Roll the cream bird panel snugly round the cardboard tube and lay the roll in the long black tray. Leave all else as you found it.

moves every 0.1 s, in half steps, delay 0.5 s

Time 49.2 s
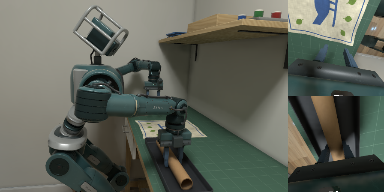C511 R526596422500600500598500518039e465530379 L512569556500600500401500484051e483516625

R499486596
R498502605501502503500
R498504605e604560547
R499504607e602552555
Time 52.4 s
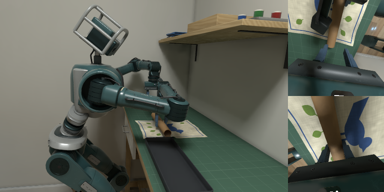C511 R523595519500600500599500517039e530549445 L512569556500600500401500484051e483516625

R500500500
hold
hold
hold
R500500500500500500517
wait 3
R500492500 L497504498
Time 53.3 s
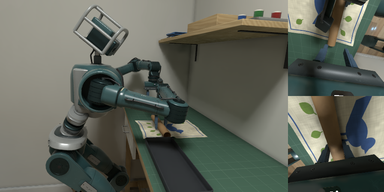C511 R523596519500600500599500517039e530550445 L512569556500600500401500484051e483516625

R500472500 L490514494
R492452493 L478530490
R478440478e504458481 L466550483
R462450458500500500494e499452465 L457564478
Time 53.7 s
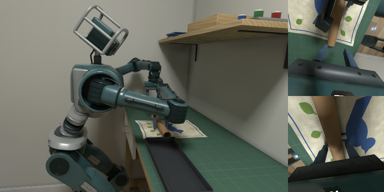C511 R523596519500600500599500517056e530550445 L512569556500600500401500484051e483516625

R443480438e492472445 L455568474
R436516430 L458566476
R440542432 L461560480
R451550445 L468550484
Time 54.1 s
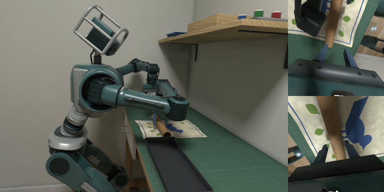C511 R522589518500600500599500517056e530548445 L509574554500600500401500484051e483517625

R464540462 L477536487
R477526476 L486522492
R490514490 L492508498
hold
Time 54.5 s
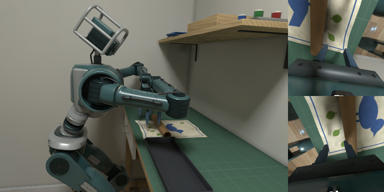C511 R510587505500600500599499517050e529542435 L499588549500600500401500484051e487523623

L500500500
hold
R503500499 L501502498
R510506499 L504508497502498501500
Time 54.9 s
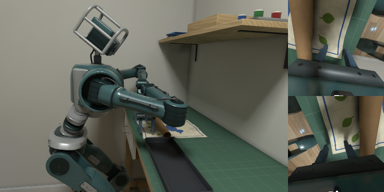C511 R503595497500600500599500517050e525547426 L495595547500600500401500484051e490527621

R513512498 L506514497
R508514498 L504516497
R503512499 L500514500
hold
hold
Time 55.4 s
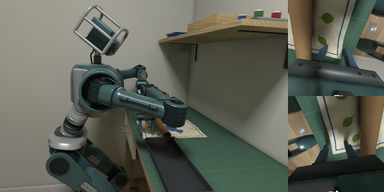C511 R504595497500600500599500517050e525548426 L495596547500600500401500484051e490527621

hold
R500504500
R502504501500500500490 L500506500500500500490
R506504501500500500490 L505504503500500500490
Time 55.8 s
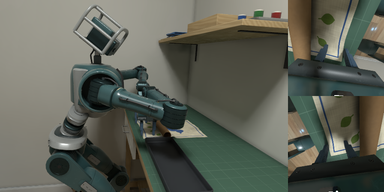C511 R505598497500600500599500517050e524549425 L496598546500600500401500484051e491529620

R511504501500500500490 L510504503498500499490
R515504502500500500490 L514504503498500499490
R517504503500500500490 L517504503500500500490
R515504502500500500490 L517504503500500500490
R517504503500500500490 L517504503500500500490
R517504503500500500490 L516504504500500500490
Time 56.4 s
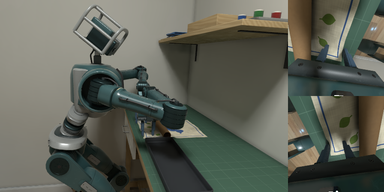C511 R505598497500600500599500517040e524549425 L496598546500600500401500484041e491529620

R515504502500500500490 L516504504501500498490
R511504501500500500494 L510504503501500498493
L505504503500500500494
L502504501
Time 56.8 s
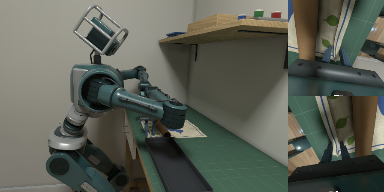C511 R508598498500600500599500517021e524549425 L499598547500600500401500484022e491529620

hold
hold
R509488500 L510488503
R515470502 L519470506
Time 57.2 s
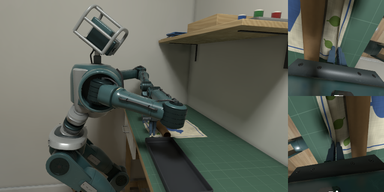C511 R511598498500600500599500517003e524548425 L502598547500600500401500484005e491529620

R521456503 L526456508
R527454506 L530452508
R537458507 L539458508
R546466508 L546466508
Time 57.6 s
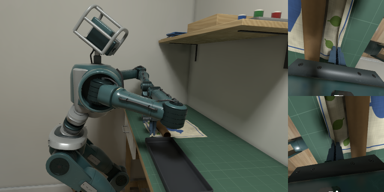C511 R511597498500600500599500517003e525548425 L502597547500600500401500484003e491529621

R554480510 L555480508
R559494510 L559494510
R555504508501500498500 L554506510
R546510508 L546510508e509504492
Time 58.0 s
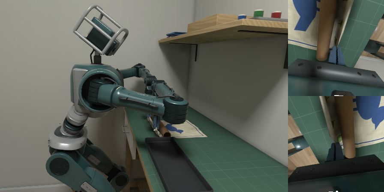C511 R516589499500600500599500517003e525544425 L508588549500600500401500484003e489525621

R532516504 L533516507e506502494
R521518503 L522518506
R517514503 L517514503
R519508504500500500512 L519506504501500498512
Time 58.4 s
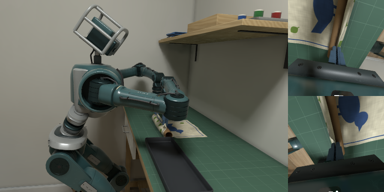C511 R529585501499600500599501517003e526542427 L521585551499600500401499484003e491525620

R521508503 L519508504
R520506502500500500524 L519506504500498500523
R519506504 L519506504
R519506504500500500521 L517506503500500500521
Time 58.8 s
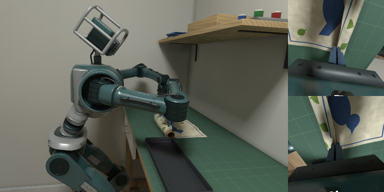C511 R535588502500600500599500517003e527543428 L527588552499600500401499484003e492525618

L511506501
hold
R500506500
hold
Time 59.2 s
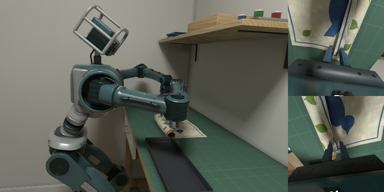C511 R539588503500600500599500517028e527543429 L530588553500600500401500483028e493526618

hold
hold
hold
hold
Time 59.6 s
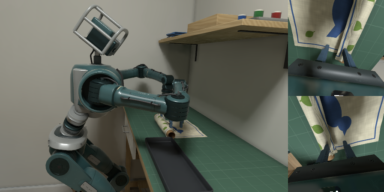C511 R541588503499600500599501517044e527543430 L532588553499600500401499483044e494526617

L498492499
L497478494500500500491
L487474470
L474478444498500499486
L468488431e523482463
L469496429500500500490
L469500429
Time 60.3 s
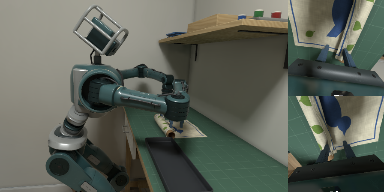C511 R541588503499600500599501517044e527543430 L532586552499600500401499483039e494525617

L470504435
L481516460
L494530485
L498530499
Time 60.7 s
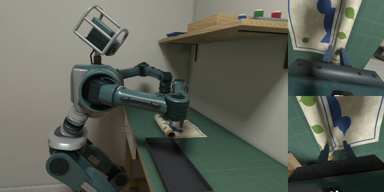C511 R541588503499600500599501517044e527543430 L527583541500600500401500483021e497523612

R498504499 L502518501
R502490501 L510508503
R503478502500500500486 L519508504
R491480500 L528508507
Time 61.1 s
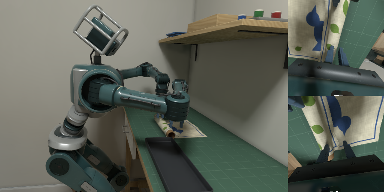C511 R541588503499600500599501517044e527543430 L522585530500600500401500483016e502522603

R475490495501500498472e497488489 L537508507
R466496495 L543506508
R467500493 L545506509
R479510497 L545504509
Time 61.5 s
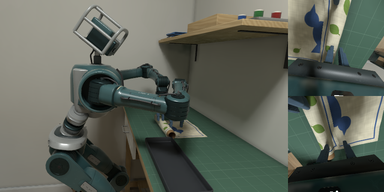C511 R541586503499600500599501517044e528542430 L524588530500600500401500483016e503524602

R494520499 L541506509e504502493
R509522500499500502500 L535508508e504500493
R517518503 L527506506e503502495
R520510505 L518494505e500494496
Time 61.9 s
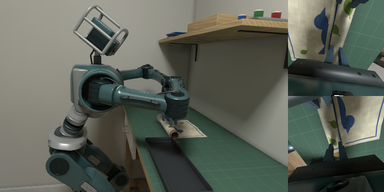C511 R536585503500600500599500517016e527541429 L531588532500600500401500483016e503525601

R523510504 L512482507e497490501
R529510505 L500480521
R537510507 L485488535
R543512508 L478498543
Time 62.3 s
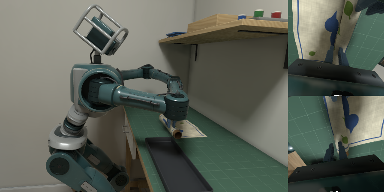C511 R536588502500600500599500517016e527542428 L539587533499600499401499483016e504526599

R546510508 L479502541
R543508508 L488510525
R542510507 L500520509
R532510504 L510522503
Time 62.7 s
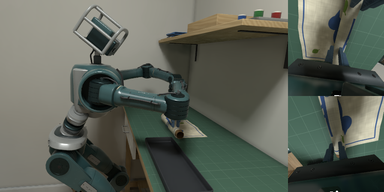C511 R541588503500600500599500517016e527542430 L540584536500600500401500483016e503524600

R523506504 L517516503
R519494504 L521508503
R511482504 L523508504
R498480520 L528508507
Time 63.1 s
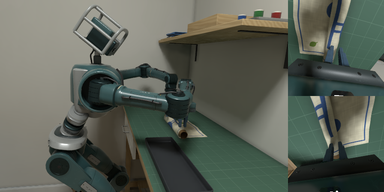C511 R550588505500600500599500517016e528542433 L536586543500600499401500483016e499525608

R484488537 L536506506
R478496543 L542508507500500500500e510500483
R479500541 L545508509
R486510524 L543504508
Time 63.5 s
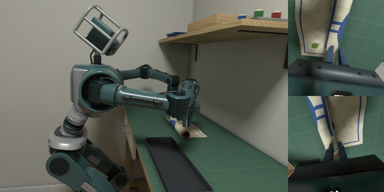C511 R555587506499600500599501517016e529541436 L540588543500600500401500483016e500526607

R498522508 L541508509
R510522503 L533508507
R517516503 L525510505
R511512501 L514510503
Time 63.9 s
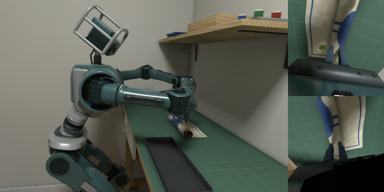C511 R551584514500600500599500517016e531540443 L549588545500600499401500483017e502526604

hold
R500512500 L503510502
hold
hold
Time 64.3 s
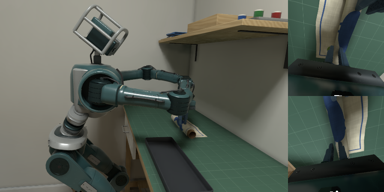C511 R553587515500600500599500517016e531542444 L556587546500600499401499483017e504527600

R508510502 L506496501
R519510504 L509482505
R529510505 L499482518
R536510506 L488488530
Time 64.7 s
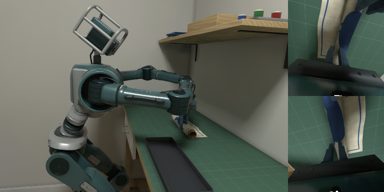C511 R553587515501600500599499517016e531542444 L556587546500600499401499483017e504528600

R542508507 L482496536
R544508507e502492524 L483500534e482492531
R543508508 L490510522
R540506506 L498520508
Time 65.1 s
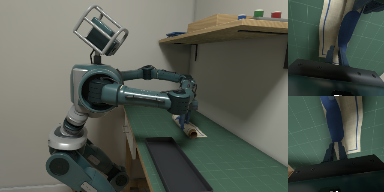C511 R556587516500600500599500517016e531541445 L557585547500600499401500483016e504527600

R534506505 L508522502
R525506505 L517516503
R517492503 L521510503
R513480505501500498525 L521506503
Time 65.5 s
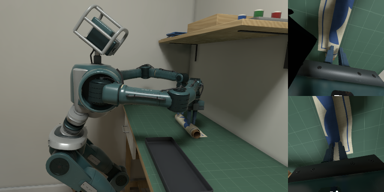C511 R565587517500600500599500517016e532540450 L554584554500600499401500483016e501526606

R505476519 L528506504
R499482534500500496540 L537506507
R496492539500500496540 L543506508
R497498537500500496500 L543506508502500501500
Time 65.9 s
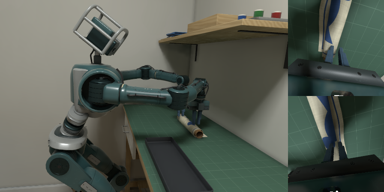C511 R571587518499600500599501517016e532539455 L557587555500600499401500483016e501527606

R498500524 L543506508
R501502510501500498500 L542508507
R511502501 L533510507
R515502502 L524510507
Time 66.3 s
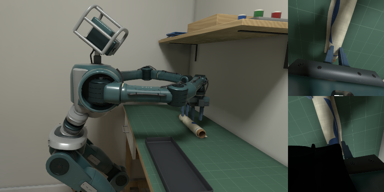C511 R572583524502600500599498517044e532537461 L564587556500600499401500483016e504529601

R512500502 L514510503
hold
hold
hold
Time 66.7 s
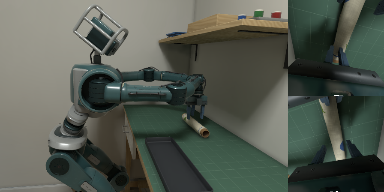C511 R572583527503600500599497517066e532537463 L572587557499600500401499483017e506530595

R503516502
R505534503
R503544502
R502544501
R503540499
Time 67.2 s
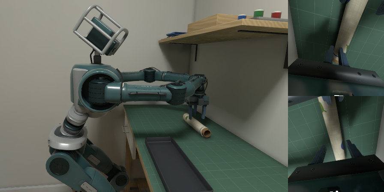C511 R573583528503600501599497517066e531537465 L574587557500600500401499483016e507530592

R503532499e500508500
R502518501
hold
hold
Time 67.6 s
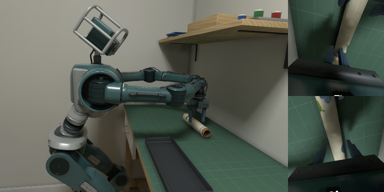C511 R574590528503600501599497517066e531541465 L574587557500600500401500483016e507530592

R502500501500500500474
hold
hold
hold
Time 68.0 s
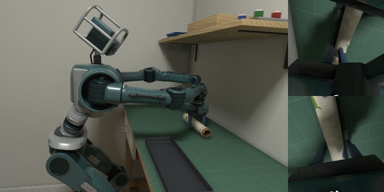C511 R574595528503600501599497517066e531542465 L574587557500600500401500483016e507530592

hold
hold
hold
R500500500500500500496
